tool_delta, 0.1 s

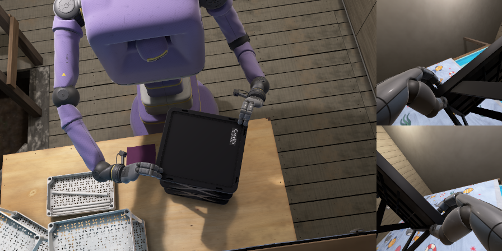R -187 1214 305, 94 30 -19, 29 -96 -5, 15, tips 18 26 105, 26 57 106, 7 57 106. L 101 1220 480, -32 14 -94, 3 99 14, 16, tips 18 -31 104, 26 -63 106, 7 -63 106. Camera 1628, -7 93 36, 100 7 0

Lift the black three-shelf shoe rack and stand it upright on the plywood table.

R493486492500502501485t502535481i500475487m500486495 L514510505501499500485t502470483i500524490m500512496
